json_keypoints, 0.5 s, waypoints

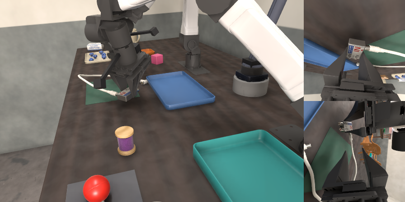R 365 -162 845, 43 77 -47, 28 38 88, 40. L 374 -55 774, -24 -27 -93, 67 -75 5, 34. Camera 438 555 1037, -19 -88 -44, -97 24 -6
{"right": {"points": [313.3, -255.0, 901.5, 356.2, -173.6, 818.8, 373.2, -151.0, 871.6]}, "left": {"points": [402.5, -22.2, 885.6, 391.9, -75.3, 775.2, 355.9, -34.9, 772.5]}}

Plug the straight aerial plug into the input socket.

{"left": {"points": [403.1, -22.2, 870.6, 389.8, -71.2, 759.6, 360.5, -38.3, 757.4]}}
